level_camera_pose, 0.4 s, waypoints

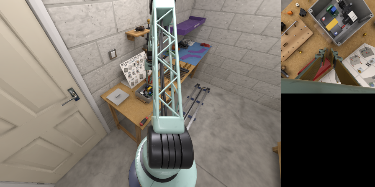R 95 763 916, -2 100 -7, -100 -3 -2, 15. Base. Head -51 47. Camera 1652, 0 73 68, 100 0 0
R524691479498600493400497498015 B500500500 E500500

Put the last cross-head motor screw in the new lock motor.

R524698480500600500400500496015
